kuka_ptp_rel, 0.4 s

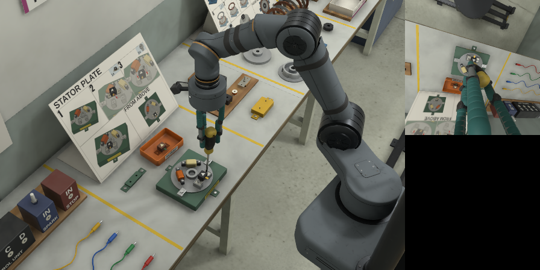R joints 27 -50 24 100 -15 70 115, 510 85 204, -7 4 -100, -92 39 8, 38. Torso joints 770. Base. Camera -126 826 1274, 45 -51 -73, -74 -67 1

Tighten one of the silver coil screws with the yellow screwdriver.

PTP_REL {A1 -1.73, A2 2.85, A3 -4.45, A4 7.12, A5 3.71, A6 -7.65, A7 45.72}
GRIP(22.2)
